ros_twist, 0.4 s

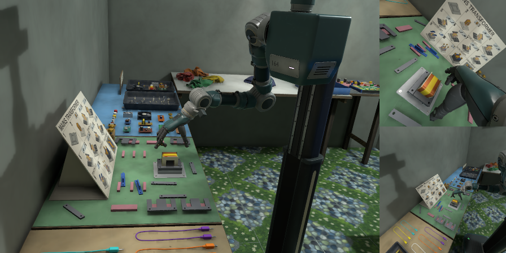R 348 -276 97, -1 -2 -100, 97 -25 -1, 93, tips 13 -12 123, 19 115 120, 4 76 120, -14 95 121, -29 96 107. Base. Camera 897 803 644, -47 -81 -35, -88 48 7

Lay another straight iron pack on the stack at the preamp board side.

twist: {linear: {x: 0.000, y: 0.000, z: 0.000}, angular: {x: 0.00, y: 0.00, z: 0.00}}
gripper: {position: 0.072}
thumb: {thumb_x: 0.003, thumb_y: 0.000, thumb_z: 0.000}
index: {index_x: -0.001, index_y: -0.009, index_z: 0.001}
middle: {middle_x: 0.002, middle_y: -0.025, middle_z: -0.065}
ring: {ring_x: 0.005, ring_y: -0.046, ring_z: -0.111}
little: {little_x: 0.018, little_y: -0.091, little_z: -0.111}
cmd_vel: {linear: {x: 0.000, y: 0.000}, angular: {z: 0.000}}
